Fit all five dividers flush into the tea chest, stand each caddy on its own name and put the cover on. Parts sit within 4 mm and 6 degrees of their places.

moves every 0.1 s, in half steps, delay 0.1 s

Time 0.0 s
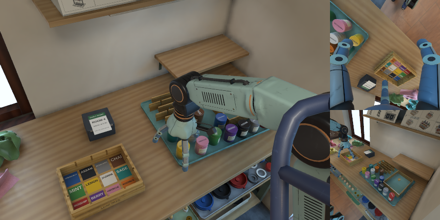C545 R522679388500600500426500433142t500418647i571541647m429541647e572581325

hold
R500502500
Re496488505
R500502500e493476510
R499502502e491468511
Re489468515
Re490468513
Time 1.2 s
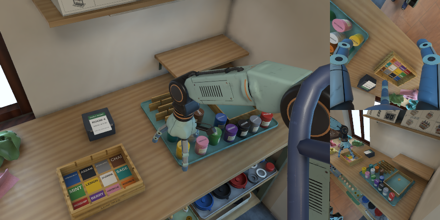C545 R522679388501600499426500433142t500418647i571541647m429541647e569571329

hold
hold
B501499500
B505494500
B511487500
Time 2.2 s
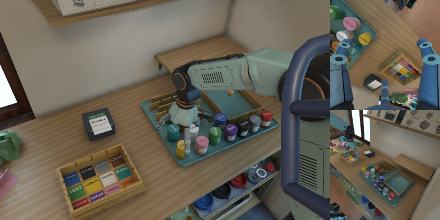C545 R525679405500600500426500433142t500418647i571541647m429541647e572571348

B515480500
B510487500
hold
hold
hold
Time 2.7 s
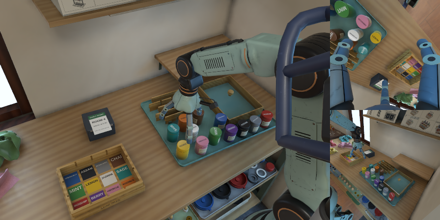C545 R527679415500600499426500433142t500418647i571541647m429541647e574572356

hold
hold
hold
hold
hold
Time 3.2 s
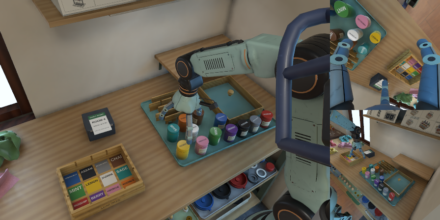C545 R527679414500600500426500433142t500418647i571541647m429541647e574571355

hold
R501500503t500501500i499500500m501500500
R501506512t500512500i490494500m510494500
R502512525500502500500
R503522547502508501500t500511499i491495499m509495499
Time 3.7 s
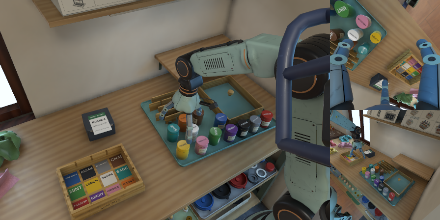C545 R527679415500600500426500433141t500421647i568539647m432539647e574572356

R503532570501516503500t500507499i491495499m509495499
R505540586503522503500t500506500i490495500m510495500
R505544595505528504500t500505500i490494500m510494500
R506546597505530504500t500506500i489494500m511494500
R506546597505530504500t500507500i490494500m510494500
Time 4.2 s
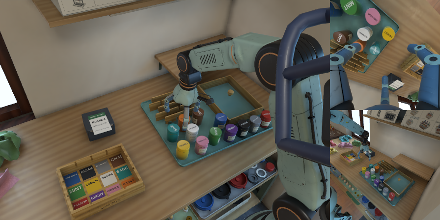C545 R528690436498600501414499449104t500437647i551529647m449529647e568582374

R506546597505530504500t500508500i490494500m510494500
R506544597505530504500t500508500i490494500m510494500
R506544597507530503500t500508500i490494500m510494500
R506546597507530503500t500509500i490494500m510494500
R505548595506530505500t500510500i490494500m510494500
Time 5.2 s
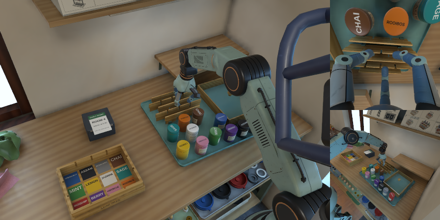C545 R531716483494599509400495497042t500465647i522513647m478513647e564616404

R500538513t500512500i496497500m504497500
R500524504t500504500i498499499m502499499
R499510502502500501500t500507497i488493494m512493494
Rt500505500i499500500m501500500
Rt500508497i491495496m509495496
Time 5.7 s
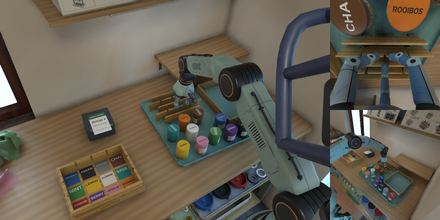C545 R531725487494599511400494502015t500480645i511507644m489507644e564624407

Rt500514493i485491490m515491490
R500502500t500501500i500499500m500499500
R501506498t500496504i508505505m492505505
R502514496498500499500i509507505m491507505
R501522498496500498500t500497502
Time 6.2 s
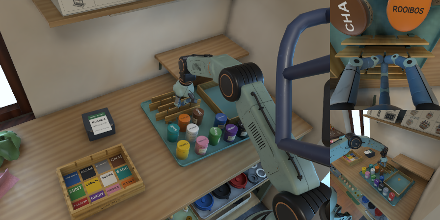C545 R531726487494599511400494502007t500486645i509504644m491504644e564624407

R500526500496500498500
R500522500
R500514500498500499500
hold
hold
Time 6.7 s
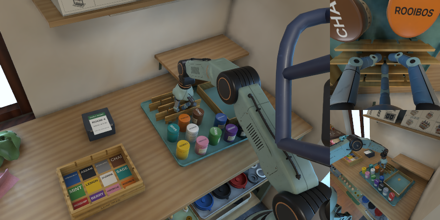C545 R531731487495600508400495502019t500483647i515509646m485509646e563629409

hold
R501502498t500505500i496498500m504498500
hold
Rt500505500i496498500m504498500
Rt500505500i496498500m504498500
Rt500505500i496498500m504498500
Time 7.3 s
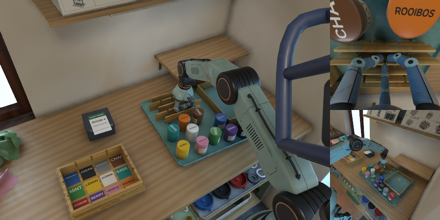C545 R532731486495600508400495502010t500488647i511507646m488507647e563629409

Rt500505500i496497500m500499500
Rt500506500i496497500
Ri495497500m500500499
Rt500502499i498499500m503498499
R500498500t500512492i486492490m517490490
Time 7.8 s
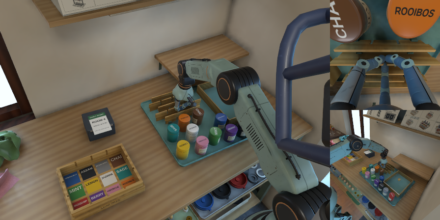C545 R532731486495600508400495502004t500493648i508504647m487507648e563629409

R500488500t500523484i474485477m530483478
R500472500t500529478i467481466m536479467
R500444500i468481468
R499422497
R493410490
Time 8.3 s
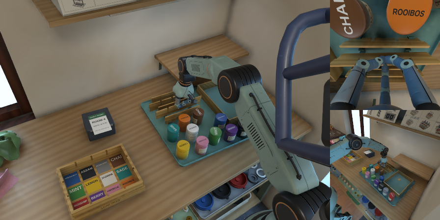C545 R532725486495600508400495502000t500495646i505503645m490506646e563625408

R481414478
R460440453
R437470432
R428492421498500499500
R426498420
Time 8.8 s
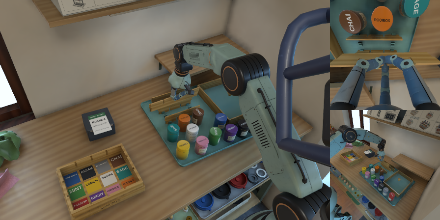C545 R521707475495600508400495502000t500495646i505503645m490506646e559608397

R428500421498500499500
R428500421496500498500
R426500420
R426500420
R427500419497500501500
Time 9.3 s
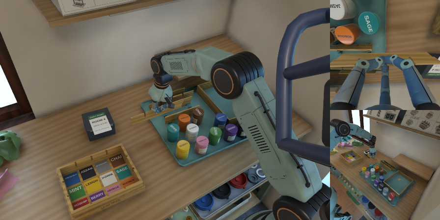C545 R503707455496600507400496502000t500495646i505503645m491506646e552604388

R427500419
R428500421
R428500421498500499500
R428500421496500498500
R428500421
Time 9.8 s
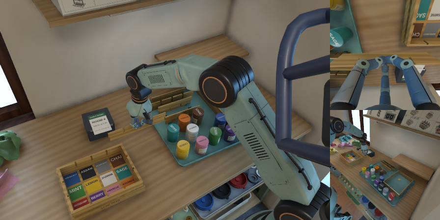C545 R482707431497600506400497503000t500495646i505503645m491506646e540602376

R428500421497500501500
R426500420
R427500419497500501500
R430502422
R433506426
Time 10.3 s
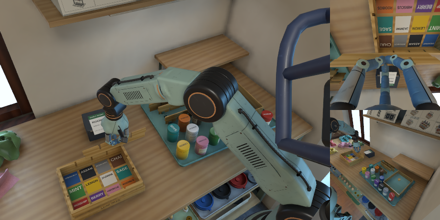C545 R464707411497600505400497503000t500495646i505503645m491506646e533604368

R437512432497500501500
R451524445
R467530465m534480469
R480528480
R494520493
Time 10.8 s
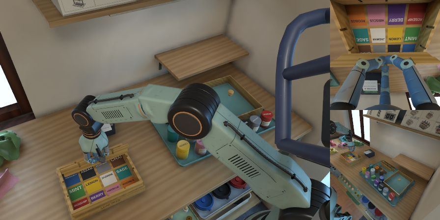C545 R450712395497600503400497503000t500495646i505503645m491506646e524611362

R498510499
hold
hold
hold
R502504501
R501506503497500501500
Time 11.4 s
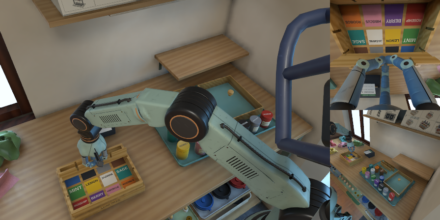C545 R449715394497600503400497503000t500495646i505503645m491506646e523613362

R500506504497500503500
R500506504
R501506503
R502506501
R502506501
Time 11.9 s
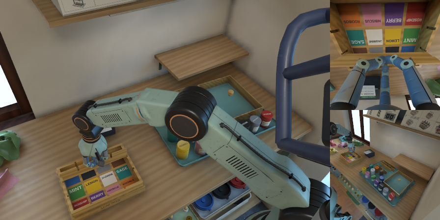C545 R449716395496600502400496503000t500495646i505503645m491506646e523614363

R502506501
R502508501
R502510501
R500516500
R498520499
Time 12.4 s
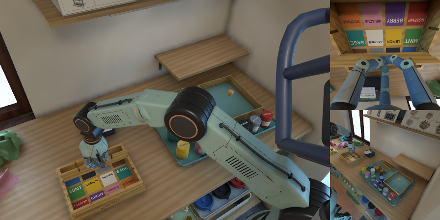C545 R449719395496600502400496503000t500495646i505503645m491506646e522615363

R496516498
R499512497500502500500
R501510498
R500508500
R500504500500498500500
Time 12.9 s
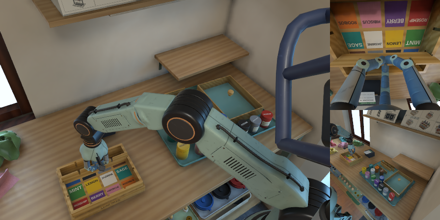C545 R449723394496600502400496504000t500495646i505503645m491506646e521617363

R500502500
R500502500500498500500
R499502502500496500500
R502502501500498500500
R502504501
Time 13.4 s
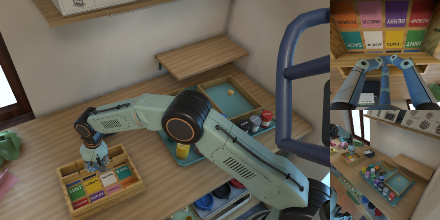C545 R449723395496600502400496501000t500495646i505503645m491506646e521617363

R502502501501502498500
R500502500
R500502500500502500500
R499502502500502500500
R499502502
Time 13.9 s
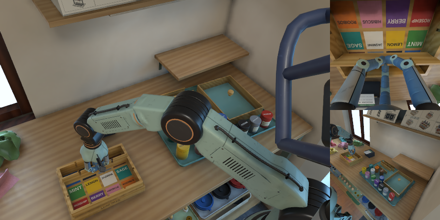C545 R449724395497600502400496503000t500495646i505503645m491506646e521618363

R498504499501500498500
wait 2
R500500500
hold
R500502500
R500512500
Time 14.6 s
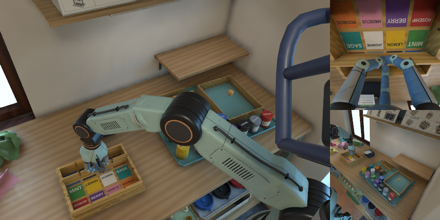C545 R449725395497600502400497503000t500495646i505503645m491506646e520619363

R500522500
R500524500501500498500
R500520500
R501512498
hold
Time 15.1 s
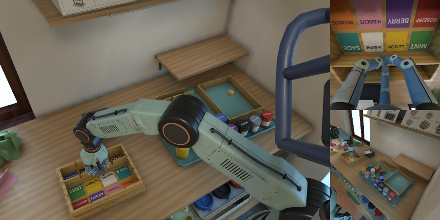C545 R449730395498600503400498503000t500495646i505503645m491506646e519622364

hold
hold
Rt500515491i482490487m519488487
R500498500t500501500i499500500m501500500
Rt500498500i502501500m498501500
R500498500t500496500i503502500m497502500
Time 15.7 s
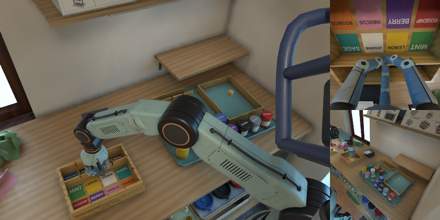C545 R449730394498600503400498503003t500493647i507504646m488508647e519622364

R500490500t500491499i507504499m494503499
R500474500t500491500i507504500m493503499
R503448503m496502500
R508428510m500499500
R528440539
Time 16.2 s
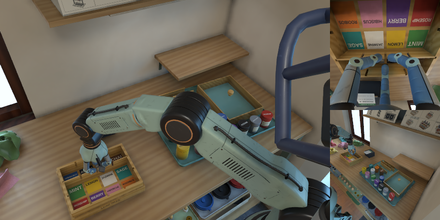C545 R450719396498600503400498503020t500483646i514508646m483510646e522616363

R549468571502500501500t500499500m502498500
R561486589
R562494590504500502500
R561500587505500502500
R563500588
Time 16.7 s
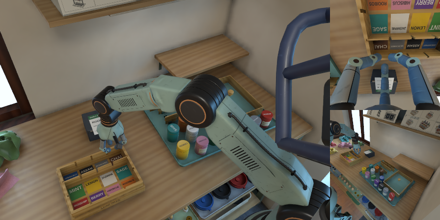C545 R463715415496600505400496503019t500483646i515508646m484509646e529610370

R561500587504500500500
R561500589506500501500
R561500587505500502500
R562500585505500502500
R561500587
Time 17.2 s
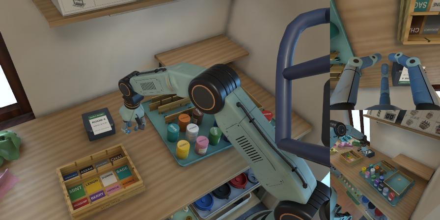C545 R482715442494599509400494503019t500482646i515508646m484509646e540610383

R561500589504500500500
R561500589506500501500
R561500587505500502500
R562500585505500502500
R563500588505500502500
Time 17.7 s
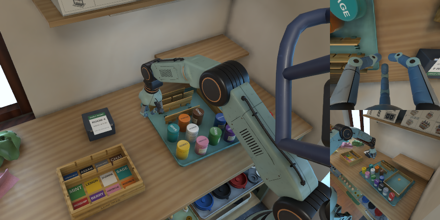C545 R497715464493599512400492502019t500482646i515508646m484509646e547613392

R561500587505500502500
R561500587506500501500
R561500587506500501500
R560502585
R559510584504502502500
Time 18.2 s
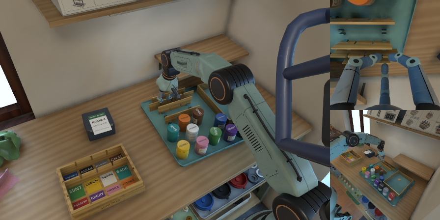C545 R515715490491598516400491502019t500482646i515508646m484509646e557626405

R550520573505500502500
R534534551
R518544528
R506538511
R502524505
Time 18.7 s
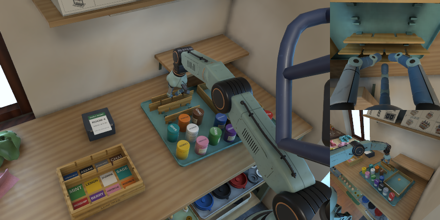C545 R523724502490598518401490501019t500482646i515508646m484509646e561643412

R501512503
R500504500
hold
hold
R502500501496500514500
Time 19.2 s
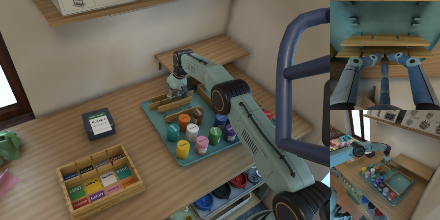C545 R523725502490598519401490501019t500482646i515508646m484509646e561643412

R504500500495502526500
R504500500496502518500
R502498501499500506500
hold
hold
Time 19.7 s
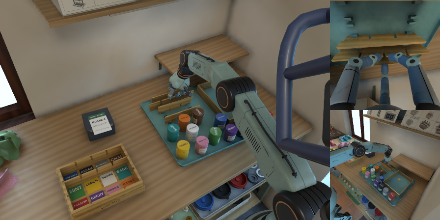C545 R523725502479596516402478503019t500482646i515508646m484509646e565641413

R498502499501500487500
R496502498504500476500
R496500500504500482500
hold
R502500501501500498500
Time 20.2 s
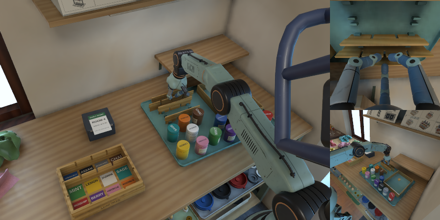C545 R523725502490598518401489502019t500482646i515508646m484509646e562644412

hold
hold
R501500498498500514500
R503500499496500524500
R506498501496500518500
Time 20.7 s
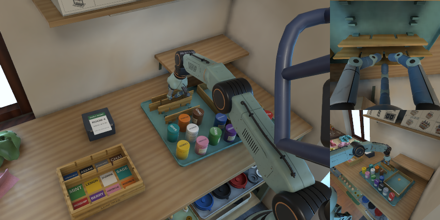C545 R523725502482597517402481502019t500482646i515508646m484509646e564641413

R502500501
hold
hold
R498502499501500487500
R498502499504500476500
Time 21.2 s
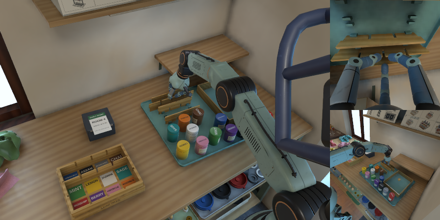C545 R523725502482597516402481502019t500482646i515508646m484509646e564642413

R496500500506500483500
R497498501503500493500
hold
hold
R500506500
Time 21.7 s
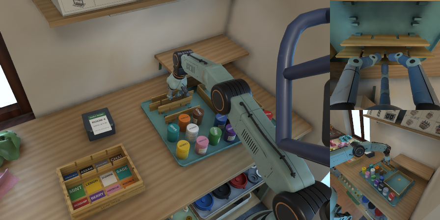C545 R523725502490598519401490502019t500482646i515509646m484509646e561643412

R500514500
R500522500
R500526500
R500522500
R500512500
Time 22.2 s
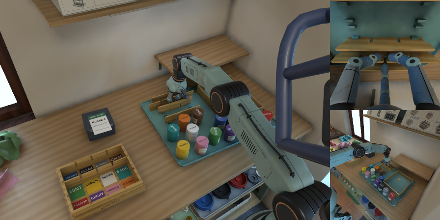C545 R523731502490598519401490502019t500482646i515508646m484509646e561646413

R500504500
R500502500
hold
hold
Rt500505500i496498500m504498500
R500502500
